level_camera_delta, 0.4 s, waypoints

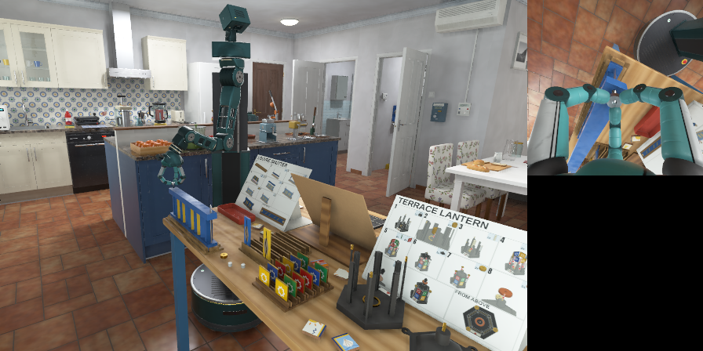R -412 418 1419, 0 100 0, 86 1 52, 17, tips 0 -17 136, 14 8 136, -14 8 135. Base. Camera 589, 0 25 97, 100 -2 0

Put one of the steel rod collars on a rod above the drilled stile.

R500517500500500500485t500503498i498496497m502496497 B500500500
